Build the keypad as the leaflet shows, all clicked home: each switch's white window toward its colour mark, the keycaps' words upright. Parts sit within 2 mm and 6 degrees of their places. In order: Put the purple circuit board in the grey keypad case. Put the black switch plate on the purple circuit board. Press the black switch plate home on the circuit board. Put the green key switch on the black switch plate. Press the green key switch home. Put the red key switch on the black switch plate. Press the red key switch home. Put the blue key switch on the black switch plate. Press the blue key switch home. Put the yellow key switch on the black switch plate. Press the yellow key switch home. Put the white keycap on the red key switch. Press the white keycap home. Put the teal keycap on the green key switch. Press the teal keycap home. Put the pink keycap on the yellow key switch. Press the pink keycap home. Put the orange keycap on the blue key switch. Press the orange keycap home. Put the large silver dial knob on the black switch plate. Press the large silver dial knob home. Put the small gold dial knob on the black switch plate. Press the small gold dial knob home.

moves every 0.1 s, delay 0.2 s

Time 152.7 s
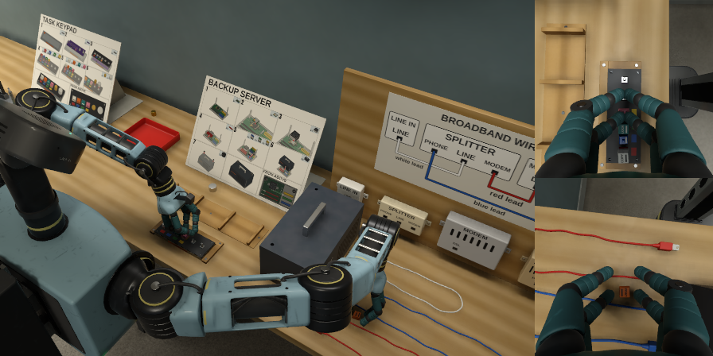C544 R555760406482591463410500544026t519479631i519521631m481521631r481478631e526681365 L448754467534591479446501416000t519507630i519494630m481495631r481508630e359678495

R498507500
R499504500 Lt500499499m500503498
hold
R499500499
Li500503499
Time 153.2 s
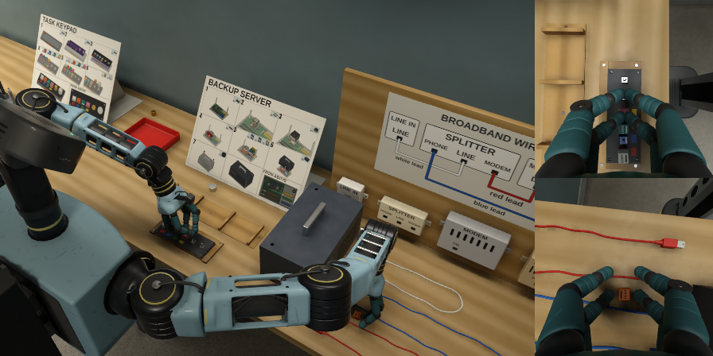C544 R555764406482591463410500544026t519479631i519521631m481521631r481478631e526683367 L448754467534592479446501416000t519507630i519494630m481495630r481508630e359678495

Rt500504500i500496500m500495500r500505500
hold
Rt500504500i500496500r500505500
Rt500504500i500496500m500495500r500505500
Rt500504500i500496500m500495500r500505500
Rt500504500i500496500r500505500
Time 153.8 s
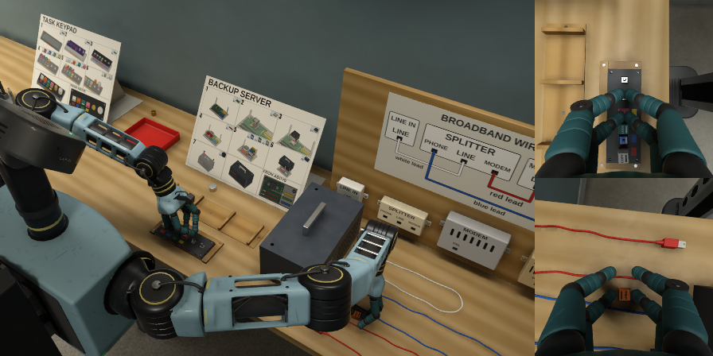C544 R555764406482591463410500544018t519483631i519518631m481517631r481483631e526683367 L448755467534592479446501416000t519507630i519494630m481494630r481507630e359678495

Rt500504500i500496500m500501500r500501500 Lt500498500
Rt500504501i500496501m500501500r500500499 Li500504499
Rt500504500i500496500r500500499
Rt500505500i500495500 Lt500498499
Rt500506500i500494500 Li500504498
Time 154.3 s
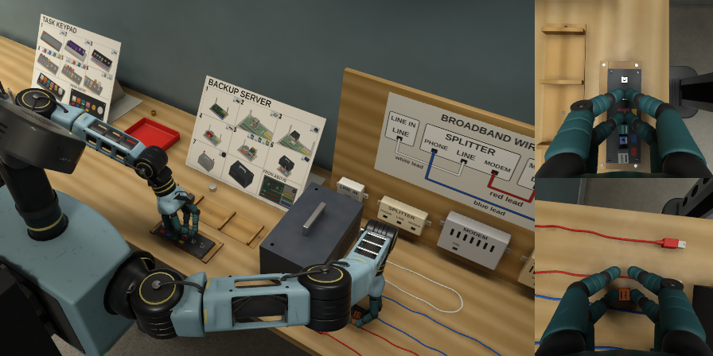C544 R555764406482591463410500544007t519489631i519512631m481516631r481485631e526683367 L448755467534591479446501416000t519507631i519494631m481494630r481507630e359678495

Ri500495500
Rt500502500i500497500m500499500
Rt500502498i500495497m500494498r500505498
Ri500496497r500505499
Rt500504498i500494497m500493498r500506499
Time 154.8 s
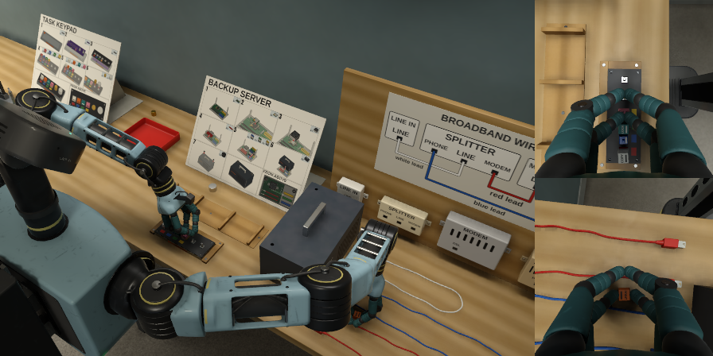C544 R555764406482591463410500544000t519494632i519508632m481516631r481485631e526683367 L448755467534591479446501416000t519507630i519494630m481494630r481507630e359678495

Ri500495498
R498498500
R498494500t500503499
R499482500500499500500
R499471500500497500500
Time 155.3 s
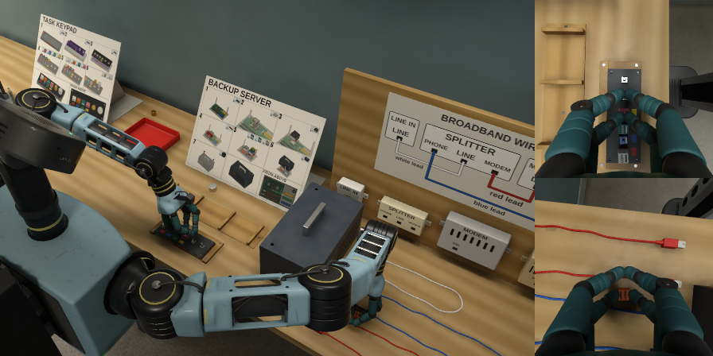C544 R555764406482591463410500544000t519495631i519507631m481514631r481486631e526683367 L448755467534592479446501416000t519507630i519494630m481494630r481507630e359678495

R499473499
hold
Ri500495498 Li500503498
R499498500t500502499
Ri500496498
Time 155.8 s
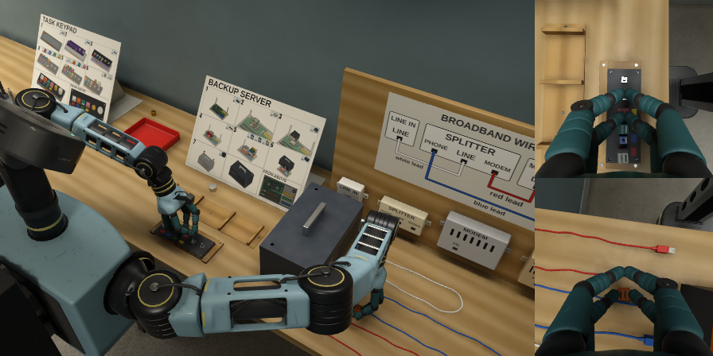C544 R555756405483591463409500541000t519494631i519507631m481514631r481486631e526680364 L448754467534591479446501416000t519507630i519494630m481494630r481507630e359678495

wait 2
R498499500
R497498500
hold
R497498500
R498499500
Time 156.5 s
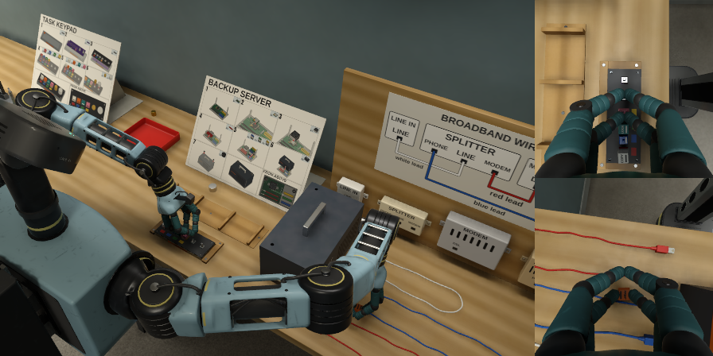C544 R555756406483591463409500541000t519494631i519507631m481514631r481486631e526680364 L448755467534592479446501416000t519507630i519494630m481494630r481507630e359678495

hold
hold
R498476500500489500500t500502499 L499494500
R496452501500478500500 L498487500
R491433504500466500500e498476487 L493478503
R482431508499460500500 L484474507
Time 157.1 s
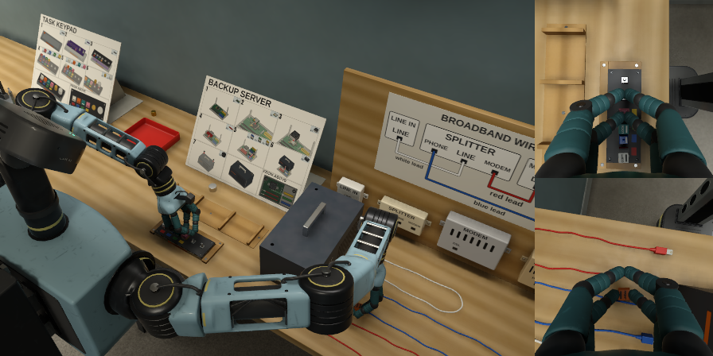C544 R555752406485591462407500536000t519494631i519507631m481514631r481486631e526680364 L448754467534592479446501416000t519507630i519494630m481494630r481507630e359677495

R466444517499454500500 L468477516
R450461526499450500500 L453484525
R438478533499446500500 L441492531e436501488
R433488536499443500500 L436496534
R432493536499441500500 L434499535
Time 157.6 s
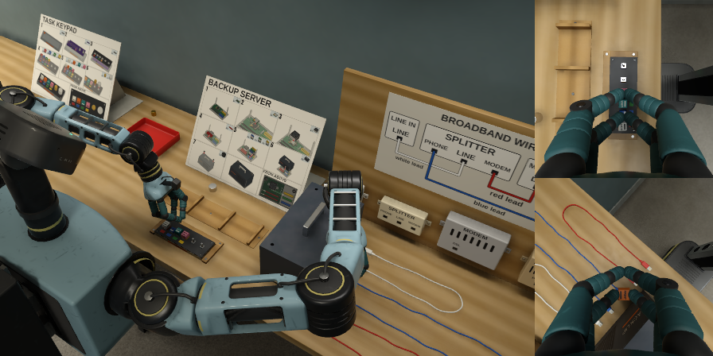C544 R544730412510592461403501477000t519494631i519507631m481514631r481486631e525671358 L437745473535591479446501416000t519507630i519494630m481494630r481507630e347675494

R433496534499440501500 L434499535
R436496533499440501500i500497498e496488525 L436499533
R438496532500440501500e495487524 L440499531
R439496531500440501500e494486523 L447499527
R440497531500440501500t500501499 L456499523
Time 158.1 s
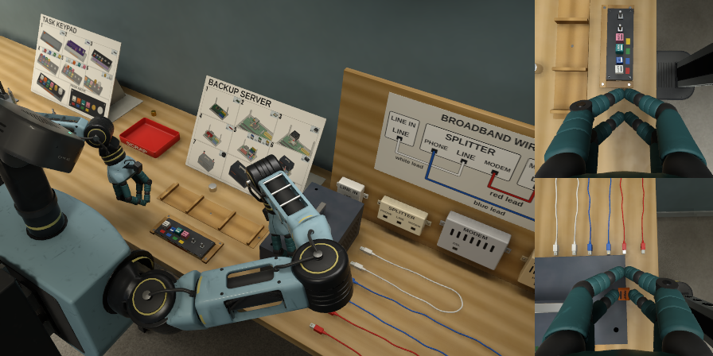C544 R520727426535591477445500417000t519494631i519507630m481514631r481486631e524667366 L413744485535591479446501416000t519507630i519494630m481494630r481507630e320678484

R442497530500440501500 L470500515i500504499
R443497530500440501500
R443497530500439502500
R443497531500439502500e493494519
R443497531500439501500
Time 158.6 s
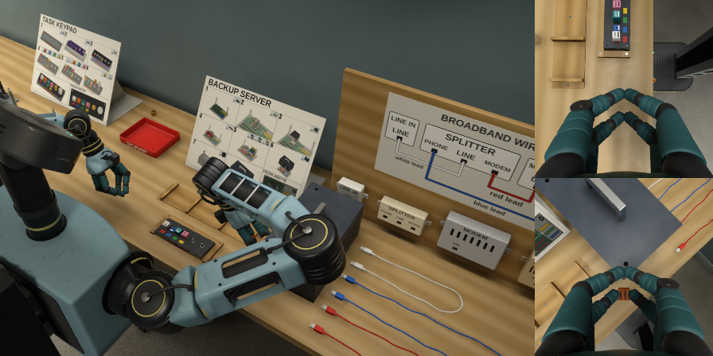C544 R496725439541591510526499403000t519494630i519507630m481514631r481486631e522662375 L397744494535591479446501416000t519507630i519494630m481494630r481507630e309681475

R442496532500439501500t500502499
R441496533500439501500
R440496534500439501500
R438497536501440502500
R437499537501440502500e486507535
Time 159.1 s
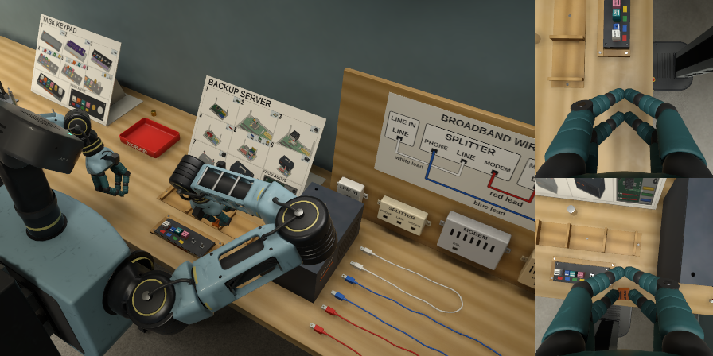C544 R470724455516592536593498464000t519494630i519507630m481514631r481486631e519660384 L397744494535591479446501416000t519507630i519494631m481494630r481507630e309681475

R438507537501442502500
R441519535501445502500i500496499
R451537530501450502500
R462550524501454502500
R473555517502461502500
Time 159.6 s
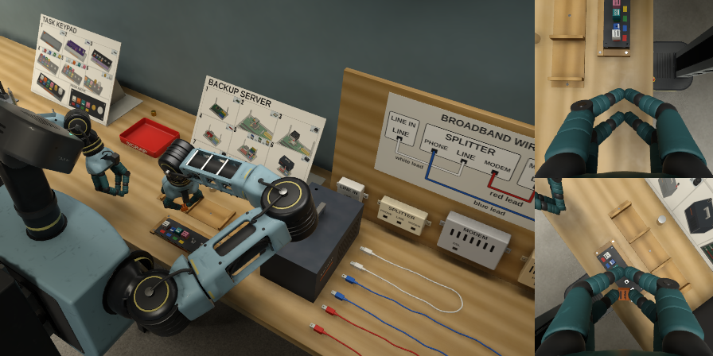C544 R444727470484592535590499543000t519494630i519507630m481514631r481486631e512664400 L397744494534591479446501416000t519507630i519494631m481494630r481507630e309681475

R479554513502468502500
R483547509502477501500
R487539507501484501500
R490530505501490500500
R493521503
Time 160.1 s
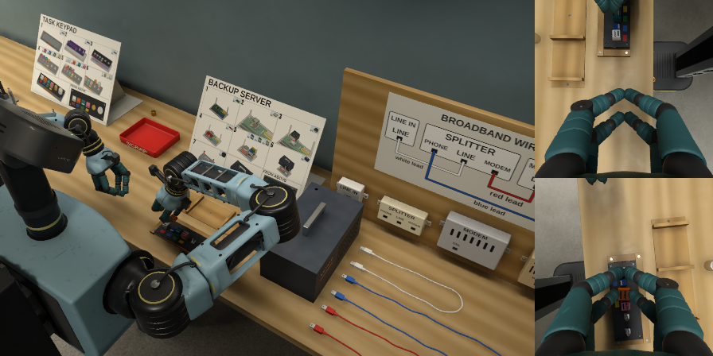C544 R434746476468592524562500579000t519494630i519507630m481514631r481486631e506679411 L397744494534591479446501416000t519507630i519494631m481494630r481507630e309681475

R496512501i500497499
R498506500
hold
R500500499
Li500503498
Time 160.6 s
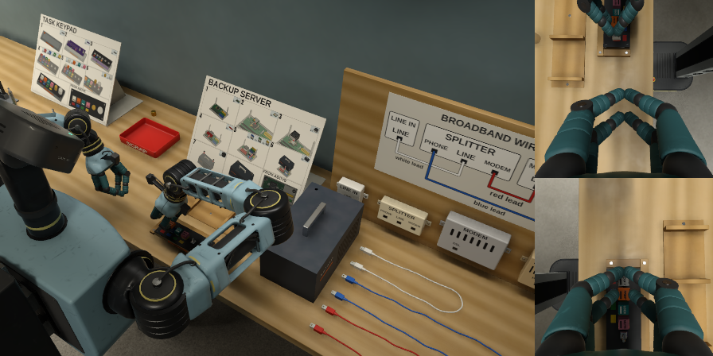C544 R431755478466592522554500584000t519494630i519507630m481514631r481486631e503684414 L397744494535591479446501416000t519507630i519494631m481494630r481507630e309681475

hold
hold
hold
hold
R502500498 L501499498
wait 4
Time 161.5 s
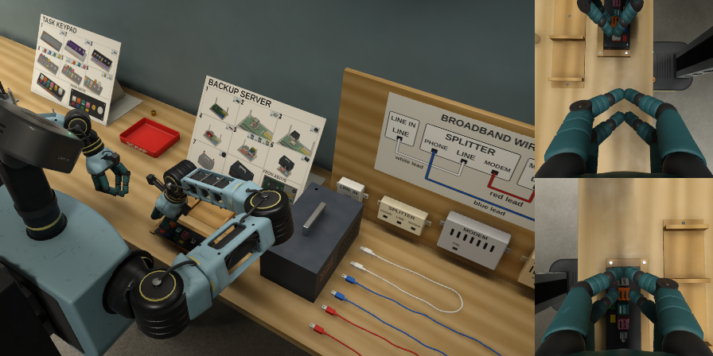C544 R431755478466592522555500584000t519494630i519507630m481514631r481486631e503685414 L397744494535591479446501416000t519507630i519494630m481494630r481507630e309681475

R502501498499500500500
R503503496498499500500
R503505496
R502505497498499500500 Li500504499
R501505498499500500500
R500504499
